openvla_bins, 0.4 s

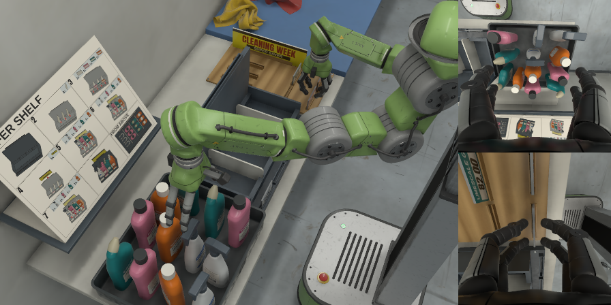R 292 -218 1755, 1 61 79, 90 34 -27, 19, tips 18 -17 147, 18 18 147, -18 18 147, -18 -18 147. L -81 102 1139, 0 61 79, -43 72 -55, 126, tips 18 74 147, 18 -74 147, -18 -74 147, -18 74 147. Base. Camera 1311, 0 -61 -79

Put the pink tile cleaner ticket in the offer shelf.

128 137 139 128 128 128 8 128 133 128 128 123 128 128 123 128 128 133 128 128 128 128 128 128 128 255 128 128 128 128 128 128 128 128 128 128 128 128 128 128 128
